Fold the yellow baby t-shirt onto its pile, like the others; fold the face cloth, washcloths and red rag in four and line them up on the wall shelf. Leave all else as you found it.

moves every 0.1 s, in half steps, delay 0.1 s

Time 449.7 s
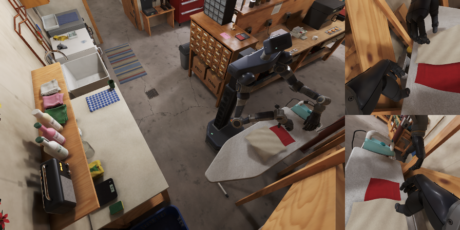C556 R714816427506600500600494495040t515519624i521574625m504575625r488575622l472577610e624813439 L760819429497600494545507589039t515480624i521426625m504426625r487425621l472423609e770800524

R537546546500472503500 L483542489501534498500
R535546545499472502500 L485542490501534498500
R535546545500474500500 L485542490501534498500
R535546545500474500500 L483542489501534498500
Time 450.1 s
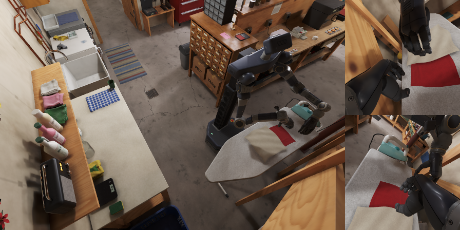C556 R723828438504600500598496519040t515519624i521574625m504575625r488575622l472577610e628813440 L756829426497600496569505572039t515480624i521426625m504426625r487425621l472423609e769799518

R535544545499472502500 L485540487501534498500
R535544545499472502500 L486540489500532497500
R535544542499474502500 L485540490500532497500
R529536534500478500500 L486532491501526498500
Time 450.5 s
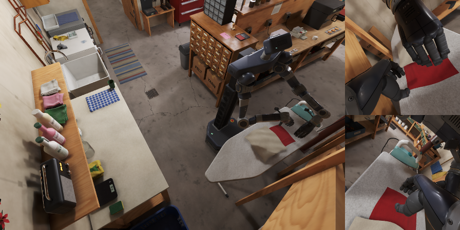C556 R732838447502600501592498539040t515519624i521574625m504575625r488575622l472577610e635812439 L754839424498600498585503553039t515480624i521426625m504426625r487425621l472423609e768797511

R520524527500484500500 L489522494501518498500
R508512515 L494510498500510500500
hold
hold
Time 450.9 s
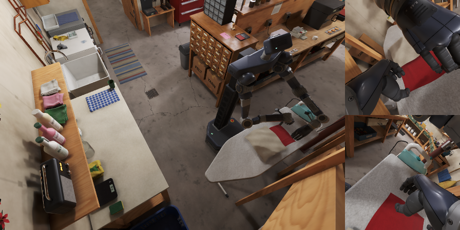C556 R737844453501600501587498550040t515519624i521574625m504575625r488575622l472577610e640811439 L752844422498600499592502539039t515480624i521426625m504426625r487425621l472423609e766795505

hold
hold
hold
R500498500
hold
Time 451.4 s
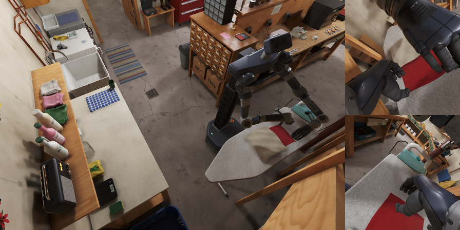C556 R737844453502600501587498550040t515519624i521574625m504575625r488575622l472577610e640811439 L752844422498600499592503539039t515480624i521426625m504426625r487425621l472423609e766795505

hold
R499500502
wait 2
R497514500 L499514502501500498500
R497528500500498500500 L499528502
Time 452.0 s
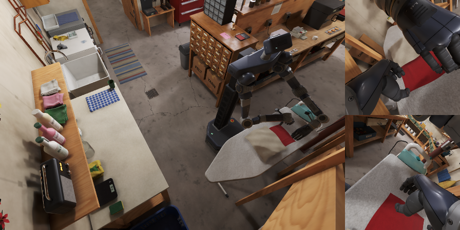C556 R737845453502600501587498550040t515519624i521574625m504575625r488575622l472577610e640811439 L752844422498600499592502539039t515480624i521426625m504426625r487425621l472423609e766795505

R499532502 L496534502e495500493
R499532504 L496534502
R497534503 L499532502
R499530502 L499530502
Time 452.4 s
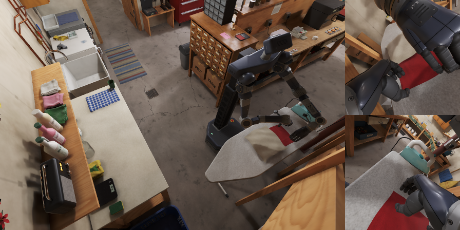C556 R737851453501600501586498551040t515519624i521574625m504575625r488575622l472577610e639812441 L752851422498600500592502539039t515480624i521426625m504426625r487425621l472423609e765795504

R499518502 L499518502
hold
hold
R497498500
hold
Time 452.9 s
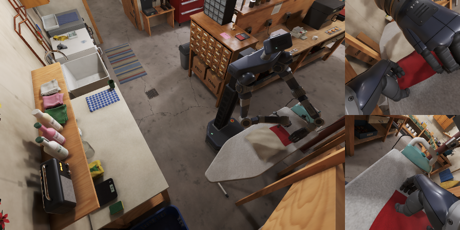C556 R737855453502600501586498551040t515519624i521574625m504575625r488575622l472577610e639813442 L752855422498600499592502539039t515480624i521426625m504426625r487425621l472423609e763796503

R497500500 L499500502
R499502502
R499504502 L497500500
R499504502 L497500500
R499506502 L499500502
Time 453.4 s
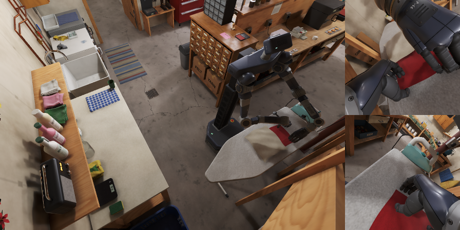C556 R737856453501600501586498551040t515519624i521574625m504575625r488575622l472577610e639813442 L752856422498600500592502539039t515480624i521426625m504426625r487425621l472423609e763796503

R499506502 L497500503
R499504502 L497500503
R499504502 L499502502
R497504503
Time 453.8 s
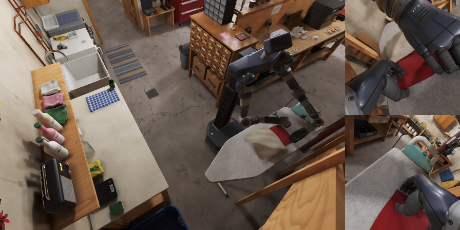C556 R737857453501600501586498551040t515519624i521574625m504575625r488575622l472577610e639814442 L752856422498600499592502539039t515480624i521426625m504426625r487425621l472423609e763796503

hold
R497504500 L499500502
hold
hold
Rt500502500i500498500m500498500r500498500l500498500 L499502502r500501500l500502500
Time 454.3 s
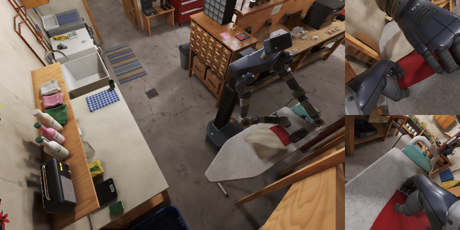C556 R737857453501600501586498551040t515519624i521574625m504575625r488575622l472577610e639814442 L752857422498600499592502539039t515480624i521426625m504426625r487425621l472423609e763796503

Rt500504500m500499500r500494500l500494500 Lt500496500i500502500m500501500
Rt500502500i500499500m500498500r500498500l500499500 Lt500499500m500502500
Rt500506500i500498500m500499500r500495500l500495500 Lt500496500i500502500
Rt500503500m500497500r500500499l500500499 L499502502t500499500i501502500m500503500r500502500l500502500
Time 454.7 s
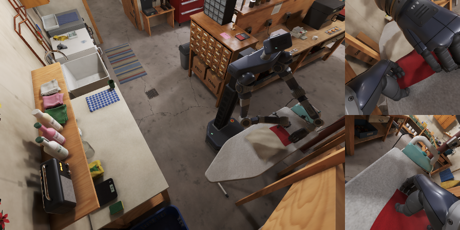C556 R737857452501600501586499551038t515520624i521572625m504573625r488571622l472574610e639813442 L752857422498600499592502539036t515478624i520427625m504427625r487426621l472424609e763796503

R499502502t500506499i500497499m500499500r500496500l500496499 Lt500496500i500502500m500501500
Rt501513498i500493499m500497500r500497500l500496500 Lt500498500i500503500m500503500r500502500l500503500
Rt502521495i499490498m500495499 Lt500495499i500503499r500503500l500503500
Rt502521494i499489498m500494499r500497500 L497500503t500500501i500501500
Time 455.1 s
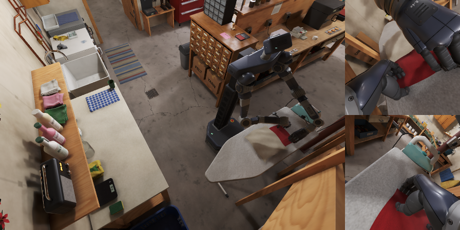C556 R737857452501600501586499551030t515524624i521568625m504571625r488568622l472570609e639814442 L752858422498600500592502539031t515476624i521430625m504429625r487428621l472426609e763796503

R497502503t501513497m500495499r500496500l500496500 L497502503t500495499i500502499
R497502503t500501501i500498500r500495500l500496500 Lt500502500i500498500
R499502502t499494503i500501501r500496500l500495500 Lt500502500i500500501
R499504502t499493503m500499501r500496500l500496500 Li500499501
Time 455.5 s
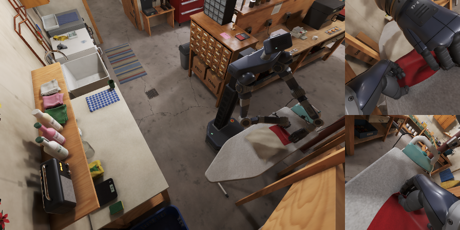C556 R737858453502600501586498551004t517543620i520559623m504565624r488564622l472566609e639814443 L752858422498600499592502539026t515473624i521432624m504431625r487431621l472429609e763797503

R497504500t499493502i501502501 L499502502t500503501
Rt499493502r500498500l500498500
R497506500i500502501r500498500 L499504502t500503501
Rt499494502i500502501 Lt500502501i500501500r500502501l501503500
